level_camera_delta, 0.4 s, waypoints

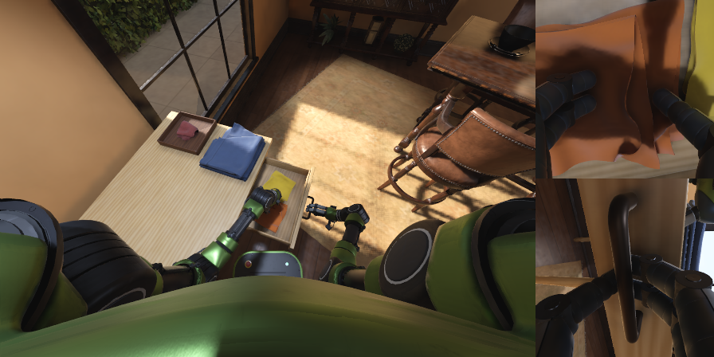R 214 901 297, -91 25 33, -24 -97 9, 0, tips 0 -4 142, 12 1 143, -12 1 143. L 20 911 316, -2 100 -2, 72 3 70, 48, tips 0 33 145, 12 -32 147, -12 -32 146. Base. Head 0 62. Camera 1625, 0 88 47, 100 0 0

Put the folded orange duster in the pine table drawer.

R501499500500500500500t500515491i500492495m500491495 L496501496500500500479t500488498i500509498m500510499 B500500499
